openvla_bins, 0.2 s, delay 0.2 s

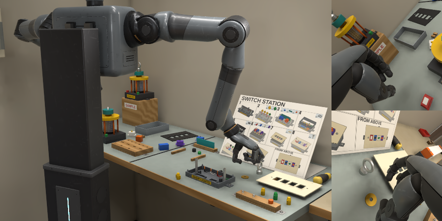R 317 210 1471, 1 98 21, 96 5 -27, 23, tips 17 19 107, 26 74 109, 6 43 74, -13 40 66. L -404 -92 2117, 2 98 21, -92 10 -39, 17, tips 16 -30 123, 25 -64 125, 6 -63 124, -13 -40 66. Base. Camera 581, -1 -98 -21

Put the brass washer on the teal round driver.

127 144 132 128 128 128 63 128 128 128 128 128 128 128 128 128 128 128 128 128 128 128 128 128 128 45 128 128 128 128 128 128 128 128 128 128 128 128 128 128 128
